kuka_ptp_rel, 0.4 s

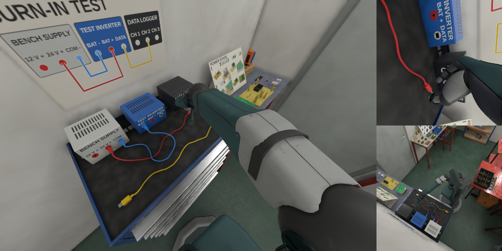R joints -74 21 88 26 -50, 253 617 1013, 52 16 -84, -37 93 -5, 20, tips 15 22 125, 15 70 126, 6 43 74. Torso joints 493. Base. Head 55 50. Camera -16 237 1440, 37 53 -77, 82 -57 0

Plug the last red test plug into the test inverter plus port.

PTP_REL {A1 -0.84, A2 -2.16, A3 6.48, A4 -11.15, A5 -5.81}
GRIP(9.6)
SET_thumb({thumb_x 1.1, thumb_y 4.1, thumb_z -1.6})
SET_index({index_x 1.4, index_y -7.8, index_z -1.8})
SET_middle({middle_x 0.1, middle_y -0.1, middle_z -1.2})
